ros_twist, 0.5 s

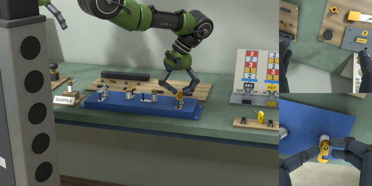R 330 -283 56, 6 -6 -100, 66 -74 9, 17, tips 0 -18 129, 12 17 131, -12 17 131. L 244 296 216, 8 -12 -99, -57 81 -15, 126, tips 0 75 145, 12 -74 147, -12 -74 147. Base. Camera -737 -1037 552, 70 62 -35, 65 -76 -1

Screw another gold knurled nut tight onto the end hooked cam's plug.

right_twist: {linear: {x: -0.002, y: -0.002, z: 0.001}, angular: {x: 0.00, y: -0.01, z: 2.07}}
right_gripper: {position: 0.017}
right_thumb: {thumb_x: 0.000, thumb_y: 0.000, thumb_z: 0.000}
right_index: {index_x: 0.000, index_y: 0.000, index_z: 0.000}
right_middle: {middle_x: 0.000, middle_y: 0.000, middle_z: 0.000}
left_twist: {linear: {x: 0.000, y: 0.000, z: 0.000}, angular: {x: 0.00, y: 0.00, z: 0.00}}
left_gripper: {position: 0.126}
left_thumb: {thumb_x: 0.000, thumb_y: 0.000, thumb_z: 0.000}
left_index: {index_x: 0.000, index_y: 0.000, index_z: 0.000}
left_middle: {middle_x: 0.000, middle_y: 0.000, middle_z: 0.000}
cmd_vel: {linear: {x: 0.000, y: 0.000}, angular: {z: 0.000}}
